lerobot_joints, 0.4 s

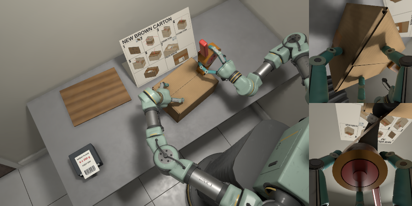R joints 68 57 -106 131 4 -111 76, 547 -297 263, 98 -18 1, 16 90 40, 99, tips 0 -57 147, 47 31 146, -53 27 146. L joints 77 10 -89 53 -87 75 -29, 592 -57 126, -11 -58 -80, 77 -56 30, 107, tips 0 64 146, 49 -28 147, -56 -29 145. Torso joints 421. Base. Camera 336 407 1252, 24 -32 -92, -79 -61 0
{"right_j1.pos": 68.4, "right_j2.pos": 57.1, "right_j3.pos": -105.7, "right_j4.pos": 131.3, "right_j5.pos": 3.7, "right_j6.pos": -111.4, "right_j7.pos": 76.0, "right_grip.pos": 70, "right_thumb_x.pos": 0.0, "right_thumb_y.pos": -57.4, "right_thumb_z.pos": 146.8, "right_index_x.pos": 47.1, "right_index_y.pos": 30.6, "right_index_z.pos": 146.3, "right_middle_x.pos": -53.1, "right_middle_y.pos": 27.0, "right_middle_z.pos": 146.3, "left_j1.pos": 77.0, "left_j2.pos": 9.8, "left_j3.pos": -88.7, "left_j4.pos": 52.9, "left_j5.pos": -87.1, "left_j6.pos": 75.4, "left_j7.pos": -28.9, "left_grip.pos": 75, "left_thumb_x.pos": 0.0, "left_thumb_y.pos": 64.2, "left_thumb_z.pos": 146.2, "left_index_x.pos": 49.4, "left_index_y.pos": -28.4, "left_index_z.pos": 147.0, "left_middle_x.pos": -56.3, "left_middle_y.pos": -28.6, "left_middle_z.pos": 145.4, "t1.pos": 420.9, "forward.pos": 0.0, "left.pos": 0.0, "turn_left.pos": 0.0}

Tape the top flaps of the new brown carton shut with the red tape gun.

{"right_j1.pos": 66.1, "right_j2.pos": 46.7, "right_j3.pos": -102.0, "right_j4.pos": 129.2, "right_j5.pos": 11.2, "right_j6.pos": -121.0, "right_j7.pos": 71.2, "right_grip.pos": 59, "right_thumb_x.pos": 0.0, "right_thumb_y.pos": -31.2, "right_thumb_z.pos": 144.0, "right_index_x.pos": 6.5, "right_index_y.pos": 11.2, "right_index_z.pos": 136.4, "right_middle_x.pos": -6.7, "right_middle_y.pos": 9.1, "right_middle_z.pos": 135.2, "left_j1.pos": 76.9, "left_j2.pos": 9.1, "left_j3.pos": -89.5, "left_j4.pos": 52.1, "left_j5.pos": -87.8, "left_j6.pos": 75.4, "left_j7.pos": -28.4, "left_grip.pos": 64, "left_thumb_x.pos": 0.0, "left_thumb_y.pos": 56.8, "left_thumb_z.pos": 147.0, "left_index_x.pos": 45.6, "left_index_y.pos": -26.5, "left_index_z.pos": 147.0, "left_middle_x.pos": -45.2, "left_middle_y.pos": -25.9, "left_middle_z.pos": 146.6, "t1.pos": 419.7, "forward.pos": 0.0, "left.pos": 0.0, "turn_left.pos": 0.0}
